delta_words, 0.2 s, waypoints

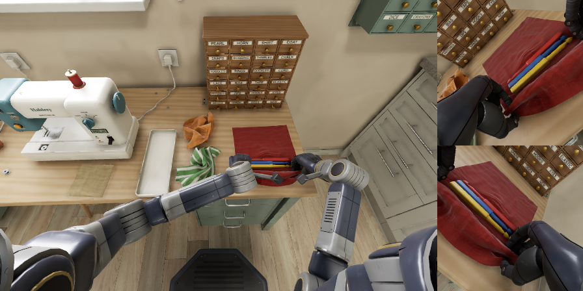R 299 663 330, 0 100 -1, -19 1 98, 26, tips 16 31 122, 21 70 124, 4 74 124, -12 72 122, -28 73 109. L 91 664 329, 0 100 0, -15 0 -99, 3, tips 16 -34 122, 17 -62 123, 6 -44 68, -10 -40 61, -21 -40 55. Base. Head 0 55. Camera 904, 0 82 57, 100 0 0

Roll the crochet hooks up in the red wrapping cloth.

R down 3 tipaway 0 open 2t499497501i500499501m500498501r500496500l500496500 L down 3 near 1 tipaway 0 open 4t499502501i499496502m500500498r500500499l500500499 B500500500
